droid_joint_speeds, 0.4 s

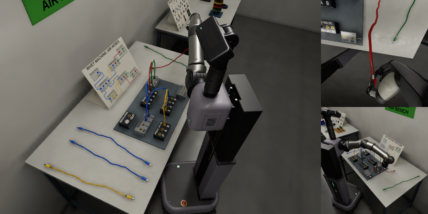R joints 10 119 69 46 -18 -106 -29, -77 -557 280, -34 92 -19, -7 -23 -97, 2, tips 14 29 90, 15 49 92, 5 38 53, -8 36 47. Torso joints 825. Base. Camera 358 656 1118, -9 -65 -76, -100 9 4

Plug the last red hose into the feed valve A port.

[-0.17, 0.49, 0.07, 0.93, 0.38, -0.02, 0.41, 1.00, 0.004, 0.018, -0.016, 0.004, -0.014, -0.018, 0.000, 0.000, 0.000, 0.000, 0.000, 0.000, -0.001, 0.000, 0.000, 0.000]
